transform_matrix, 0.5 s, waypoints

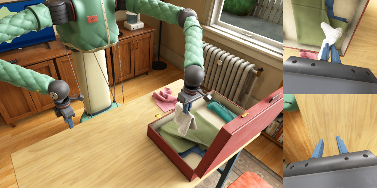R 636 -466 182, 0 0 -100, 100 8 0, 40. L 956 20 241, -1 0 -100, -6 -100 0, 8. Base. Camera 1410 -603 939, -62 47 -63, 60 80 1
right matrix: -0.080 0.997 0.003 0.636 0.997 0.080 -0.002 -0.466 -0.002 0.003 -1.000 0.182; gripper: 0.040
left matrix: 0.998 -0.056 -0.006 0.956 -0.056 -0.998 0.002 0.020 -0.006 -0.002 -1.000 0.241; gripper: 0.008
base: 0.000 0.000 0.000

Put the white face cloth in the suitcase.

right matrix: -0.080 0.997 0.003 0.636 0.997 0.080 -0.001 -0.466 -0.002 0.003 -1.000 0.182
left matrix: 0.998 -0.056 -0.001 1.011 -0.056 -0.998 0.005 0.070 -0.001 -0.004 -1.000 0.204; gripper: 0.005
